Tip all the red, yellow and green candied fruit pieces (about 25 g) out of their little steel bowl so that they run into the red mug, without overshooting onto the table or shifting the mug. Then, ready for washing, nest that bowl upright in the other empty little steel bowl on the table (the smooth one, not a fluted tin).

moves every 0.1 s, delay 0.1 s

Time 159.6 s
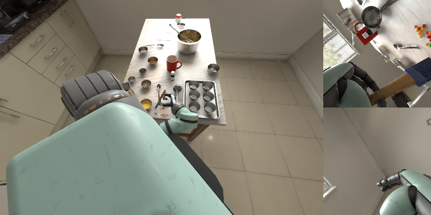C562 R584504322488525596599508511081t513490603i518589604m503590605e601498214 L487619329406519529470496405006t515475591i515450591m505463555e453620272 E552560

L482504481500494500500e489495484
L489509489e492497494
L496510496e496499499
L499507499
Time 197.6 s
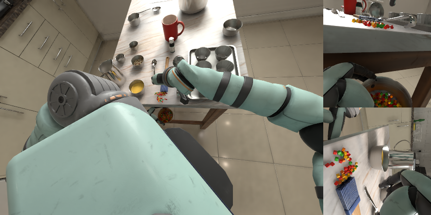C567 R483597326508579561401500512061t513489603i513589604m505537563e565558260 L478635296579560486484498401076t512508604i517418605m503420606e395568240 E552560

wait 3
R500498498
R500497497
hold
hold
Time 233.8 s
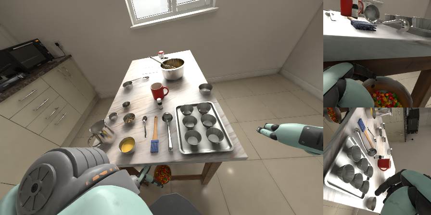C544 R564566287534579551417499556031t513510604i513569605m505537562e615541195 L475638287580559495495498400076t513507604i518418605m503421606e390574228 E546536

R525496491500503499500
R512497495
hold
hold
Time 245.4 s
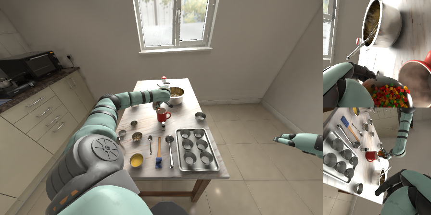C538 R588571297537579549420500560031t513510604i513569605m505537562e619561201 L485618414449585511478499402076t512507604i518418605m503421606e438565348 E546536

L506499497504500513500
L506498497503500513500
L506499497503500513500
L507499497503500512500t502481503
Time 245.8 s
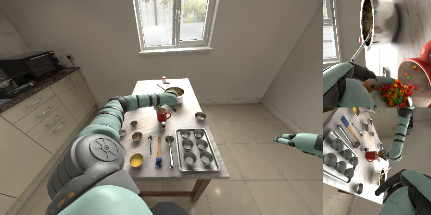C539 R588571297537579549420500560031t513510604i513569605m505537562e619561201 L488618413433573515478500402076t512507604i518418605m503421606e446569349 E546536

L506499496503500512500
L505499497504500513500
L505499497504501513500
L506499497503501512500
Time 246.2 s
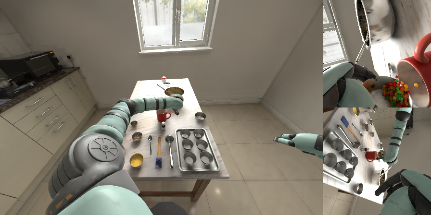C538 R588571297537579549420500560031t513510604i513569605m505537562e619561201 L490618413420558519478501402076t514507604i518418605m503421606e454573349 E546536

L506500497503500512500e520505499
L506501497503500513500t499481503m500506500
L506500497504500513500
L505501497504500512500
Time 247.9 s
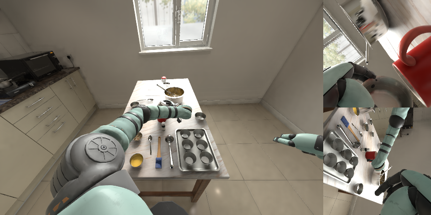C538 R588571297537579549420500560031t513510604i513569605m505537562e619561201 L494619411405524522478501402076t513507604i518418605m503421606e469580347 E546536

L493494500497497485500
L493493500497497484500
L492492501497496483500
L491492501497496483500e483488505
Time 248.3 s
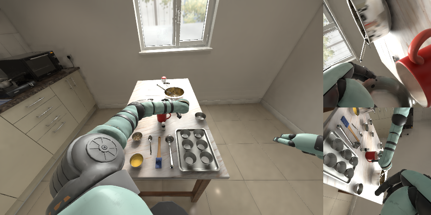C538 R588571297537579549420500560031t513510604i513569605m505537562e619561201 L491618412413547515483501401076t512507604i518418605m503420606e462576348 E546536

L492491500497497483500
L492491500497497483500
L491491500497496482500
L491491500497496482500
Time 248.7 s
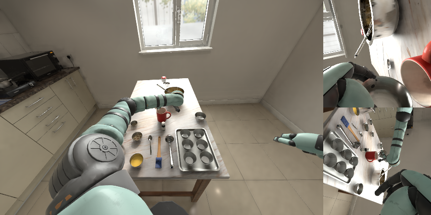C539 R588571297537579549420500560031t513510604i513569605m505537562e619561201 L488616412426567510488501401076t512507604i518418605m503420606e454572350 E546536

L493491499498496483500
L497492499498496483500
L504492498498497483500
L512492497499497482500
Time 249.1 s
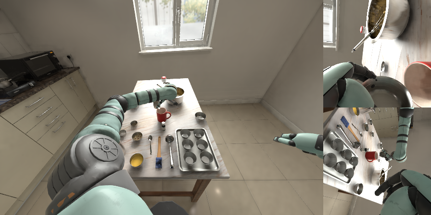C539 R588571297537579549420500560031t513510604i513569605m505537562e619561201 L488613412449586503494499400076t512507604i518418605m503420606e445567349 E546536

L519493498499496482500
L526495497499496483500
L531495496500497483500
L537496496500497482500
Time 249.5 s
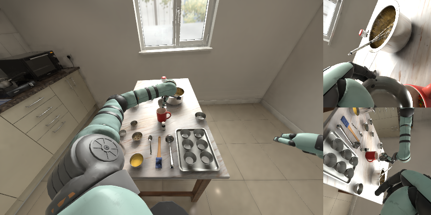C539 R588571297537579549420500560031t513510604i513569605m505537562e619561201 L500612411474596499500499400076t512507604i518418605m503420606e446568349 E546536

L542497496500497482500
L545497495500497482500
L547498495500497483500
L549499496501497483500
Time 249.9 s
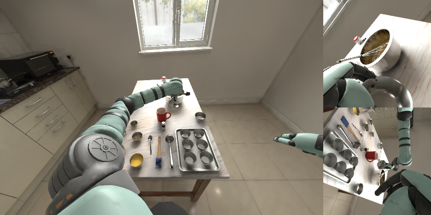C539 R588571297537579549420500560031t513510604i513569605m505537562e619561201 L518612410497600498504498400076t512507604i518418605m503420606e453570350 E546536

L549499496502496483500t502481503
L548502496502496483500
L548507496502497482500e528508496
L546512496502497482500
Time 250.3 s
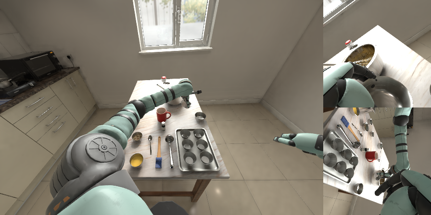C539 R588571297537579549420500560031t513510604i513569605m505537562e619561201 L540613409523597500509498400076t513507604i517417605m503420606e465575349 E546536

L542517497502497482500
L537521497503497482500
L531523497503497482500
L522524498503496482500
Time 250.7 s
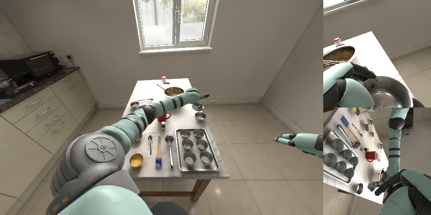C539 R588571297537579549420500560031t513510604i513569605m505537562e619561201 L561623409551586504514497401076t513507604i517417605m503420606e477582344 E546536

L514524498504496482500
L507520498504497483500
L500516498503497485500t499482503
L498512498502498489500
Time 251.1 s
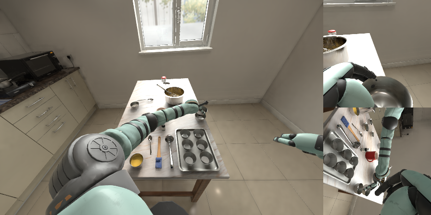C539 R588571297537579549420500560031t513510604i513569605m505537562e619561201 L566631408568572510518497402076t513507604i517417605m503420606e478588341 E546536

L498507499502499494500
L499503499
L499500498
hold
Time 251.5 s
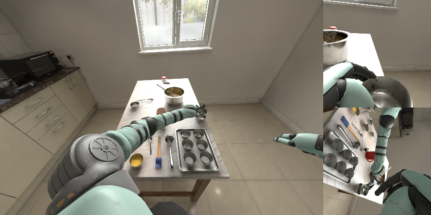C539 R588571297537579549420500560031t513510604i513569605m505537562e619561201 L566635408574566513519498402076t512508604i517417605m503420606e478592338 E546536

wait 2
Lt501481503
L499498500
L499497500
hold
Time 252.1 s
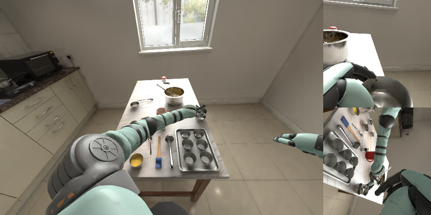C539 R588571297537579549420500560031t513510604i513569605m505537562e619561201 L566635409574566513519498402076t512507604i517417605m503420606e477592338 E546536

hold
hold
L499500499499500497500
L499503500499500495500
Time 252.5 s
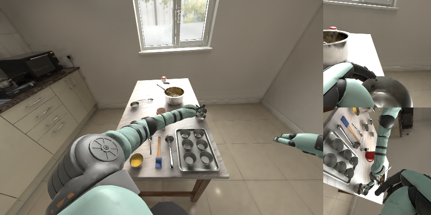C538 R588571297537579549420500560031t513510604i513569605m505537562e619561201 L566634409574566512519497402076t512507604i517417605m503420606e477592338 E546536

L500506500499500495500
L500508500499500496500
L499509499
L499508498500500499500t502482503
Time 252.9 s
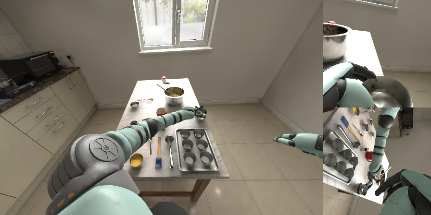C539 R588571297537579549420500560031t513510604i513569605m505537562e619561201 L566638409578561511518495402076t512507604i517417605m503420606e478594337 E546536

L499506498
L499503499
L499500499
hold
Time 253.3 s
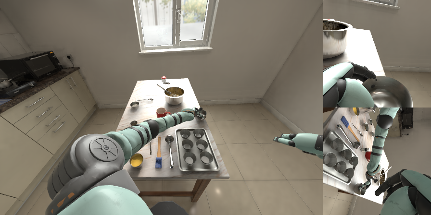C538 R588571297537579549420500560031t513510604i513569605m505537562e619561201 L566641409579561511518494402076t513507604i517417605m503420606e480595336 E546536

hold
Lt500491502i500507501m500503500
Lt499500500i500500501m499500500
Lt500501499i500499500m500499500
Lt500501499i500499500m500498500
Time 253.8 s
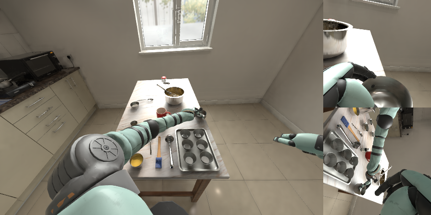C538 R588571297537579549420500560031t513510604i513569605m505537562e619561201 L566641409579561511518494402079t512509604i518416605m503419606e480595336 E546536

Lt500502499i500499500m500498500
Lt500503498i500497500m500497500
Lt500508496i500490496m500486496
Lt499509495i500490495
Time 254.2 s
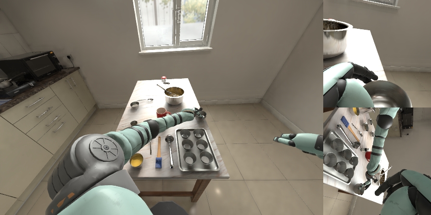C538 R588571297537579549420500560031t513510604i513569605m505537562e619561201 L566641409579561511518494402081t513511602i518413604m503416606e480595336 E546536

Lt500507497
Lt500502499m500496498
L499497499t501501500i500497499m500496498
L497494498i500498499m500497498
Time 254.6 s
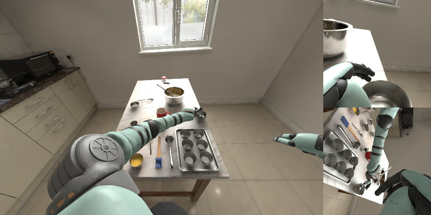C538 R588571297537579549420500560031t513510604i513569605m505537562e619561201 L566641409579561511518494402081t512519599i518404600m503404602e480595336 E546536

L494488498t500502499i500497499m500497498
L490482498e483497507
L482475496t499502498i500498498m500498498e473495509
L474468495t500501499i500499499e463494509
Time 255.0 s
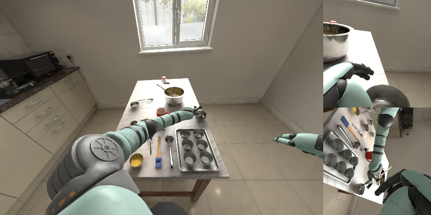C539 R588571297537579549420500560031t513510604i513569605m505537562e619561201 L564637409579561512519495402081t513520598i518401599m503401600e475594338 E546536

L470465494t500502498i500498498m500498498e460492509
L468467494m500498499e461490507
L472472495t500502499i500498499m500498499e468489505
L479480496t500502499e478490504
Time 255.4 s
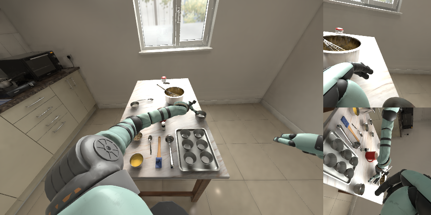C538 R588571297537579549420500560031t513510604i513569605m505537562e619561201 L550622407579561512519495402081t513522596i518399597m503398598e454590342 E546536

L488488498
L496494498
hold
hold
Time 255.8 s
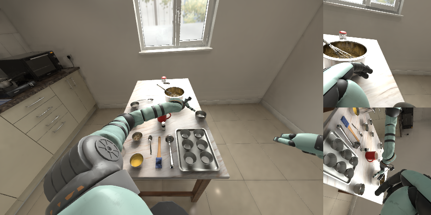C538 R588571297537579549420500560031t513510604i513569605m505537562e619561201 L546618406579561511519494402081t513524595i518398596m503398597e450589342 E546536

L499498499
L494496499t500504497i500496496m500495496
L487493499500500501500
L476489500t500503497i500496497
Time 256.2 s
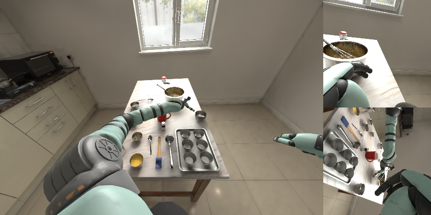C538 R588571297537579549420500560031t513510604i513569605m505537562e619561201 L543617406578561511519494402081t512527593i518395594m503394594e447588342 E546536

L463485501501500502500
L454484500501501503500
L450484500501501503500e458469497
L448485501501501503500
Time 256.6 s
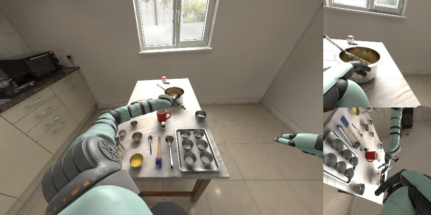C539 R588571297537579549420500560031t513510604i513569605m505537562e619561201 L527612407576563512518496402081t513528592i518393593m503393593e435582341 E546536

L447487501500501503500
L447489500500501503500
L447490501501501504500
L448491501501501504500
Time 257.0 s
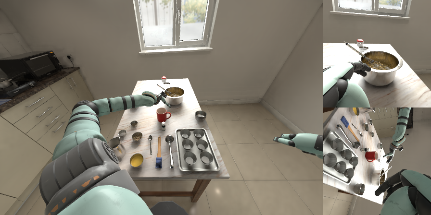C538 R589571297537579549420500560031t513510604i513569605m505537562e619561201 L500607408573567512517499402081t513528592i518393593m503393593e414561336 E546536

L450493500500501503500
L459496500500501502500
L470497500501501502500
L482497499
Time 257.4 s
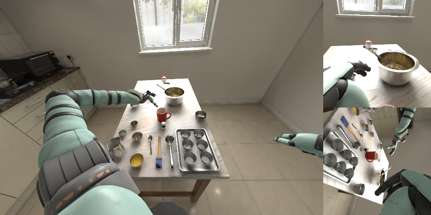C538 R589571297537579549420500560031t513510604i513569605m505537562e619561201 L484605409571570511516500401081t513528592i518393593m503393593e409548332 E546536

L493498498
hold
hold
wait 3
L500498497
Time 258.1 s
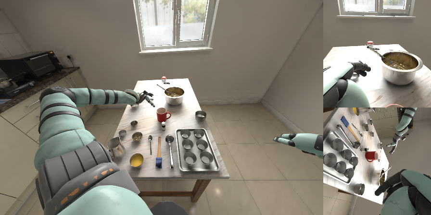C538 R589571297537579549420500560031t513510604i513569605m505537562e619561201 L481605408570570511516500401081t513528592i518393593m503393593e408545331 E546536

hold
hold
hold
hold
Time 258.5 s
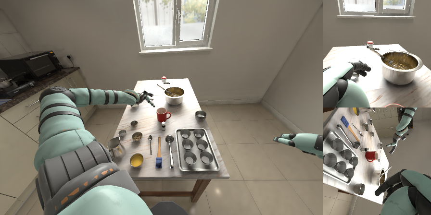C538 R589571297537579549420500560031t513510604i513569605m505537562e619561201 L481605408570570511516500401081t513528592i518393593m503393593e408545330 E546536

hold
hold
hold
hold
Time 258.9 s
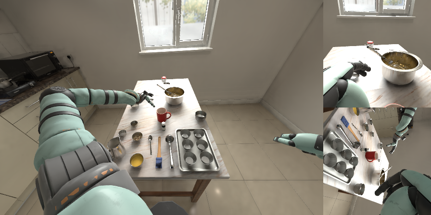C538 R589571297537579549420500560031t513510604i513569605m505537562e619561201 L481605408570570511516500401081t513528592i518393593m503393593e408545330 E546536

hold
hold
hold
hold
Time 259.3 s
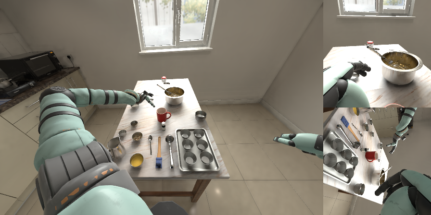C538 R589571297537579549420500560031t513510604i513569605m505537562e619561201 L481605408570570511516500401081t513528592i518393593m503393593e408545330 E546536

done
